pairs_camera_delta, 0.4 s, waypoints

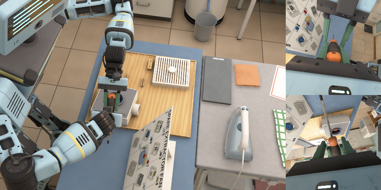R -129 80 1458, 3 -8 100, -99 -11 2, 50. L -126 50 1463, -9 99 14, -100 -10 2, 32. Base. Camera 1434, 4 -60 -80

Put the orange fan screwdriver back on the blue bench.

R: position x=+1 y=+0 z=+3 rotation rx=-0.5 ry=+0.1 rz=+0.0 grip=-36 | L: position x=+0 y=+0 z=+0 grip=-32 | base forward=+0 left=+0 turn_left=+0.0
